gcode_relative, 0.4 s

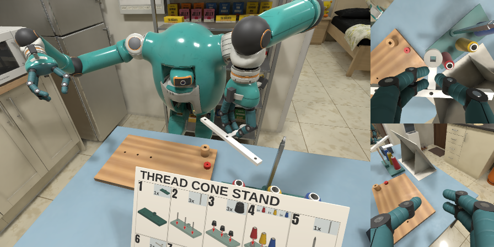R 556 -264 1127, 48 69 -53, 82 -57 0, 34, tips 0 -26 146, 12 25 147, -12 25 147. L 535 304 1073, 1 0 -100, 65 76 0, 8, tips 0 13 144, 12 -13 146, -12 -12 146. Base. Camera 962 313 1409, -75 -27 -60, -30 95 -4

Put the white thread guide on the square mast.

T2 G91 G1 X30.3 Y79.6 Z23.4 A0.1 B0.0 C28.1 S0.0
